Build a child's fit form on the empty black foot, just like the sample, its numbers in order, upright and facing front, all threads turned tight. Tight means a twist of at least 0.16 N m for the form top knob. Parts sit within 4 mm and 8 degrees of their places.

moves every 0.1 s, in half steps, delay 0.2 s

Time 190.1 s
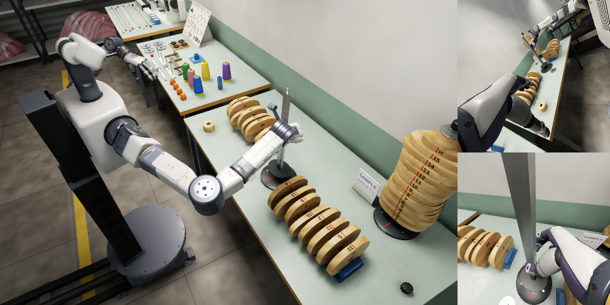C544 R548687466474580554590500543032t515524624i524570625m506570626r490540566l478539559e478664374 L388670563530594483418534546096t515512623i521394624m504394625r487393622l472396602e292683577

hold
hold
hold
hold
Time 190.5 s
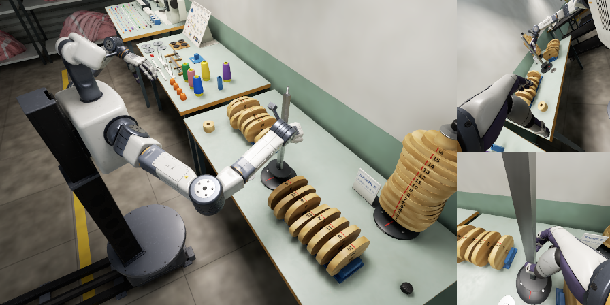C544 R548687465474580554590500543032t515524624i524570625m506570626r490540566l478539559e478664374 L388670563530594483418534546096t515512623i521394624m504394625r487393622l472396602e292683577

R498500501t500503500i500497500m500496500
Rt500504499i500498500m500497499
R500500503t501514497i499494499m500493498r500501498l501500498
Rt500504499i500498499m500498499r501500500l501500500
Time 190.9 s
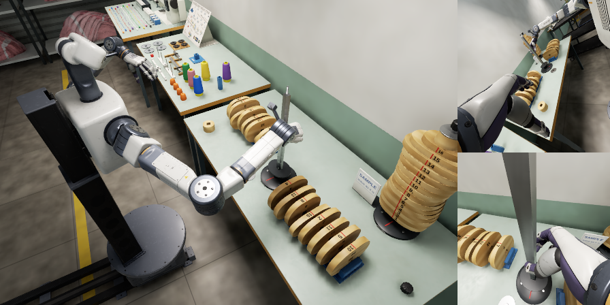C544 R548687466474580554590500543027t515526624i524568625m506567625r490540566l478539559e478664374 L388670563530594483418534546096t515512623i521394624m504394625r487393622l472396602e292683577

Rt501510498i500495499m500495499r500500498l500500499
Rt501509497i500496499m500495498r500500497l500500497
Rt500503502i498494500m497493501l501500498
Rt500507502i496494500m497493501
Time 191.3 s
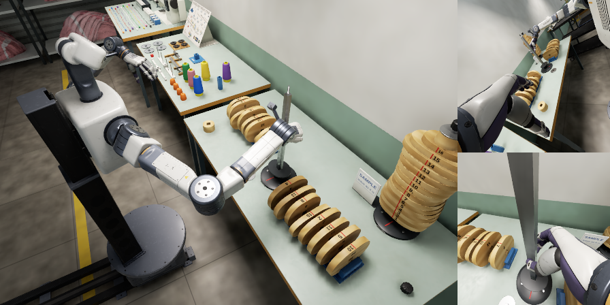C544 R548687466474580554590500543017t515533623i523564624m507564624r490540563l479539557e478664374 L388670563530594483418534546096t515512623i521394624m504394625r487393622l472396602e292683577

Rt500508501i496494500
Rt500510499i497493499m500496499
Ri500493500
R500504500i502493500
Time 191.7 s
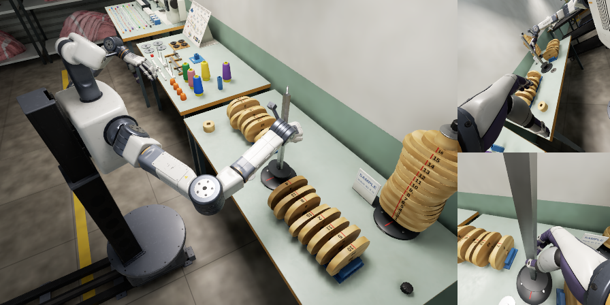C544 R548687466475580555590500543016t515531626i519561626m503562627r490540562l479539556e478664374 L387670563530594483418534546096t515512623i521394624m504394625r487393622l472396602e292683577

Rm500497499
hold
hold
hold
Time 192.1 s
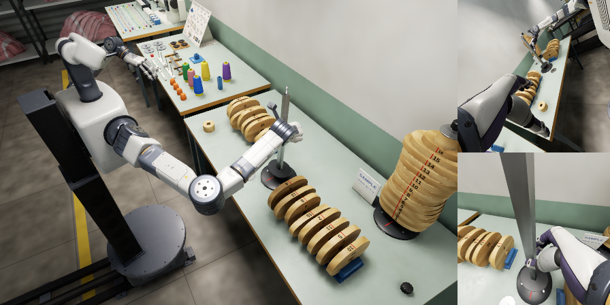C544 R548687466474580555591500543016t515530627i521561627m504562627r490540562l479539556e478664374 L387670563530594483418534546096t515512623i521394624m504394625r487393622l472396602e292683577

R500498500e503492500
R500490500
R500476500
R500464500
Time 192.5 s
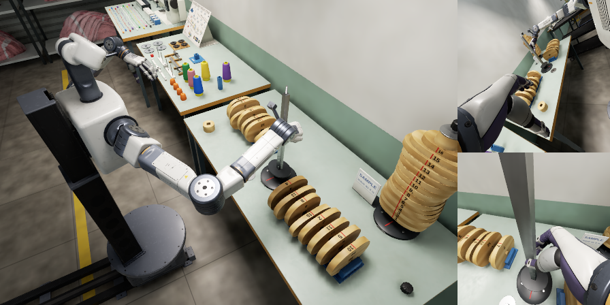C544 R548686466474580554590500543016t514530627i521561627m503562627r490540562l479539556e478663374 L388670563530594483418534546096t515512623i521394624m504394625r487393622l472396602e292683577

R500456500
R500452500
R500450500
R500452500
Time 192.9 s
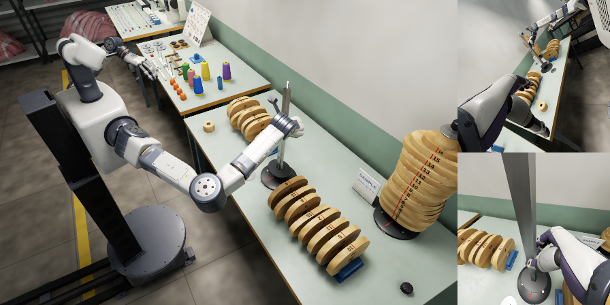C544 R548678466474580554591500542016t514530627i521561627m503562627r490540562l479539556e479663375 L388670563530594483418534546096t515512623i521394624m504394625r487393622l472396602e292683577

R500458500
R499466498
R499476498
R500484500
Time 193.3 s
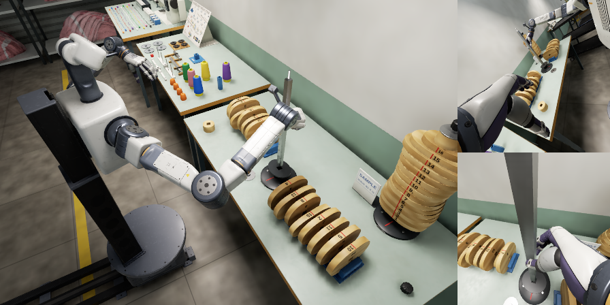C544 R548669466474580554591500542016t514530627i521561627m503562627r490540562l479539556e481662378 L388670563530594483418534546096t515512623i521394624m504394625r487393622l472396602e292683577

hold
hold
R499498498
hold
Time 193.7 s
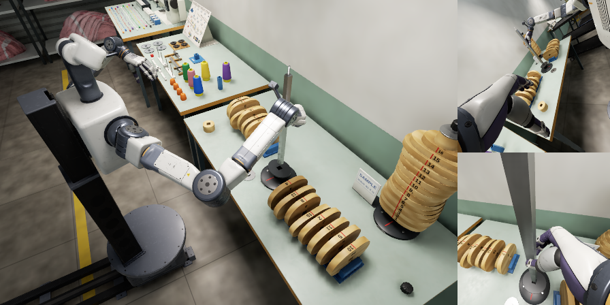C544 R548668466474580554590500543016t514530627i521561627m503562627r490540562l479539556e481662378 L388670563530594483418534546096t515512623i521394624m504394625r487393622l472396602e292683577

hold
hold
hold
R500492500502502499500
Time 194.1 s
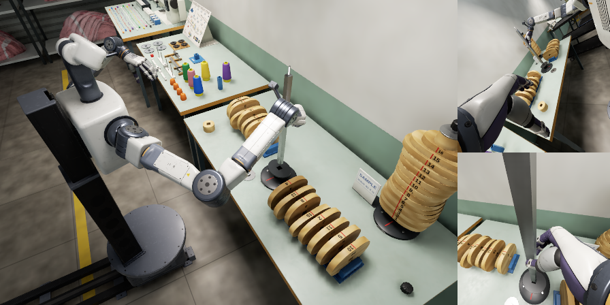C544 R548667466474580554591500543016t514530627i521561627m503562627r490540562l479539556e481662378 L388670563530594483418534546096t515512623i521394624m504394625r487393622l472396602e292683577

R499486498502506499500
R498478494503512498500
R500470490503516498500
R504464482503522498500
